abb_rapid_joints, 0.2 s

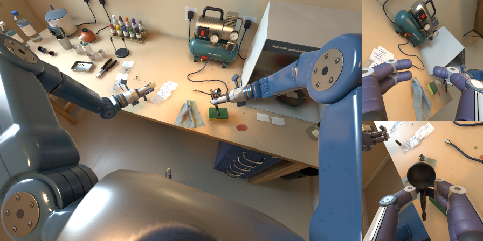R joints 121 -10 85 74 -54 -5, 595 15 120, 3 73 -68, 75 -47 -47, 1, tips 0 -8 145, 12 10 146, -12 10 145. L joints 116 52 104 95 -67 -39, 582 306 137, 82 -57 -6, -33 -54 78, 34, tips 0 26 129, 12 -25 130, -12 -25 130. Torso joints 690. Camera 142 22 676, 48 16 -86, 32 -95 -1
T_ROB_R: MoveAbsJ [121.0,-10.4,85.0,73.8,-53.8,-5.4], vmax, fine, tool0;
T_ROB_R: g_MoveTo 0.9;
T_ROB_R: Set_thumb [0.0,-8.4,145.0];
T_ROB_R: Set_index [11.5,9.6,145.5];
T_ROB_R: Set_middle [-11.5,9.6,145.2];
T_ROB_L: MoveAbsJ [116.4,52.1,104.4,95.4,-66.9,-39.1], vmax, fine, tool0;
T_ROB_L: g_MoveTo 34.0;
T_ROB_L: Set_thumb [0.0,25.9,129.3];
T_ROB_L: Set_index [11.5,-25.0,130.3];
T_ROB_L: Set_middle [-11.5,-25.4,130.4];
Set_torso [690.2];

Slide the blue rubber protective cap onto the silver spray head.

T_ROB_R: MoveAbsJ [121.0,-10.4,85.1,74.3,-54.3,-2.6], vmax, fine, tool0;
T_ROB_R: g_MoveTo 0.0;
T_ROB_R: Set_thumb [0.0,22.1,125.5];
T_ROB_R: Set_index [11.5,-16.1,131.7];
T_ROB_R: Set_middle [-11.5,-18.4,128.3];
T_ROB_L: MoveAbsJ [115.7,54.8,105.9,99.4,-67.3,-54.7], vmax, fine, tool0;
T_ROB_L: g_MoveTo 33.8;
T_ROB_L: Set_index [11.5,-25.0,130.5];
T_ROB_L: Set_middle [-11.5,-25.3,130.9];
